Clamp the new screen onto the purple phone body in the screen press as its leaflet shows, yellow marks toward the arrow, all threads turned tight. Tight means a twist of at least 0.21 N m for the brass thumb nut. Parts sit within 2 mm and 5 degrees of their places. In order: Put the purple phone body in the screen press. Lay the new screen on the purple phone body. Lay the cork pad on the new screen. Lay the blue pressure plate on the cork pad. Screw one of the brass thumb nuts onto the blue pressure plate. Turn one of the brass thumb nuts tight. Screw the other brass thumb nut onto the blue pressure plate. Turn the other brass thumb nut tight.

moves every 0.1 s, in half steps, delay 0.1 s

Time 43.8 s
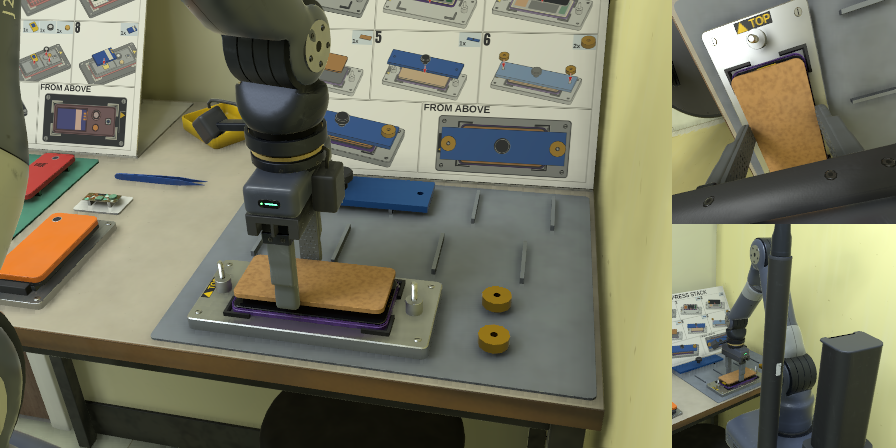C532 R484609398500600500525500597065e462482354

R501500498
hold
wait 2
R500502500
R500504500
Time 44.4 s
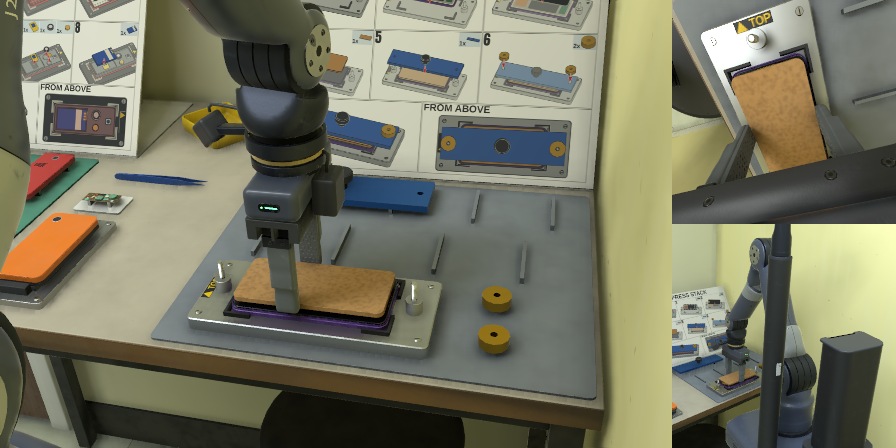C532 R484609398500600500525500597065e462482354

R500506500
R501506498
hold
R499500497
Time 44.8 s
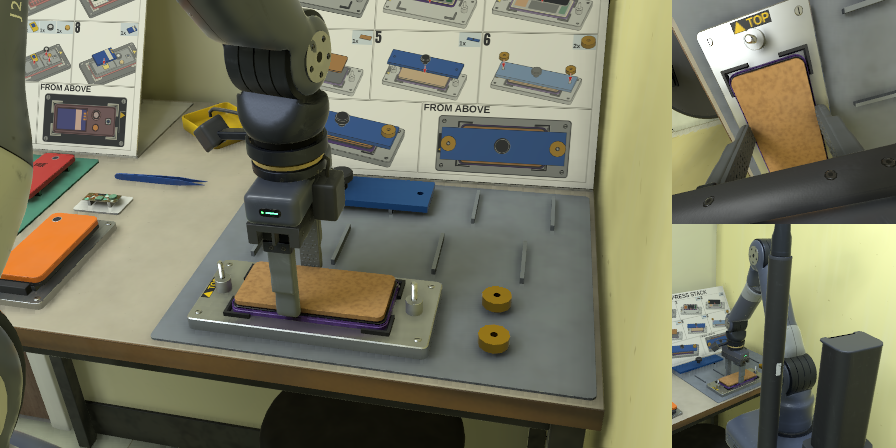C532 R484610398500600500525500597065e462482355

hold
hold
R500500500500500500512
hold
hold
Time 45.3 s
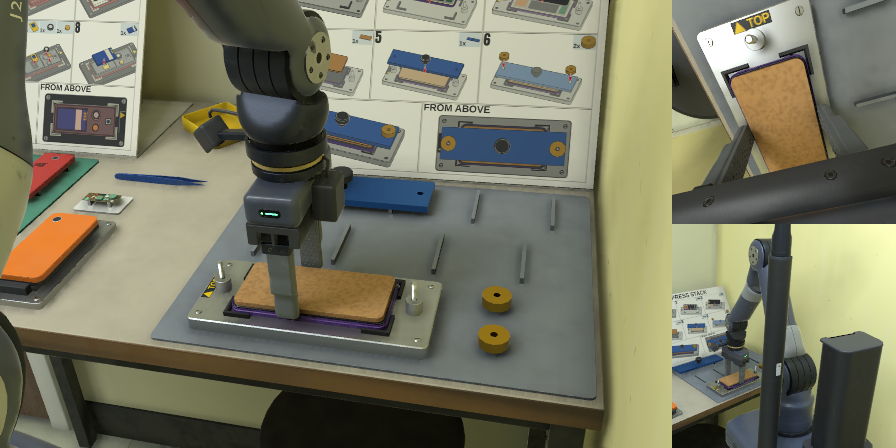C532 R484610398500600500525500597077e462482355

hold
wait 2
R501484498
R502470501500500500495
R504464518
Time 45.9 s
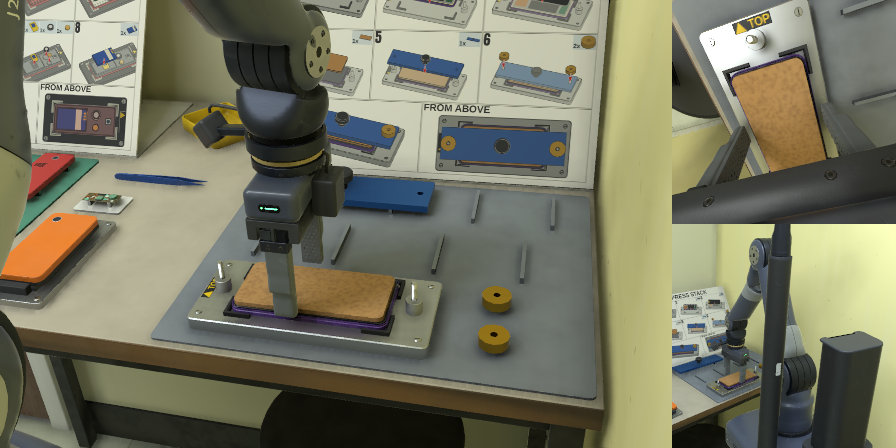C532 R484607398500600500525500597077e461481353

R508466539
R514480565
R519494589
R522500604
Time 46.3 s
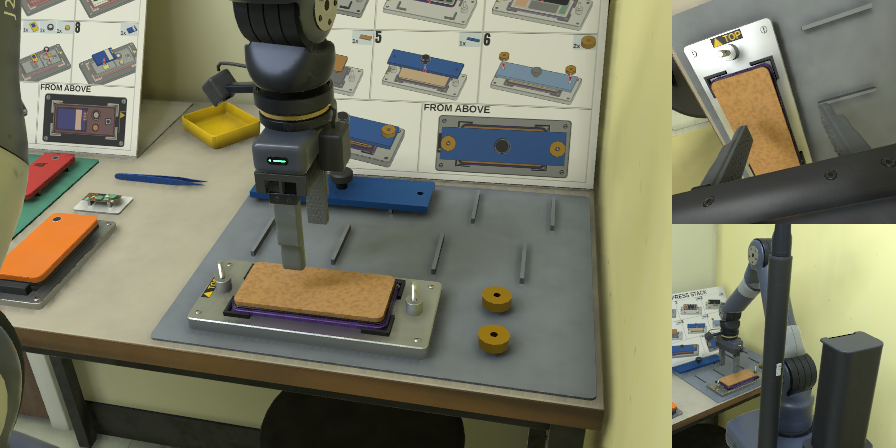C532 R487603412500600500525500597072e462484358

R523500607
R522500608
R521500606503500499500
R522500601
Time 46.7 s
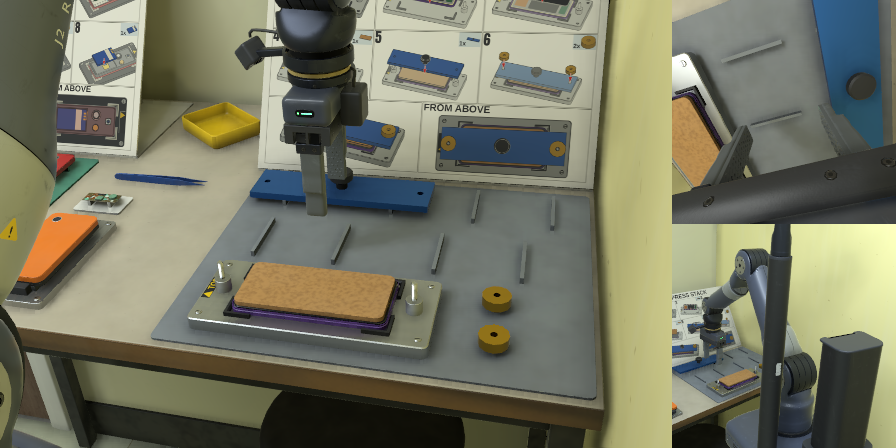C532 R492603436500600500525500597072e465495372

R520502591
R515504568
R509506542
R504504518
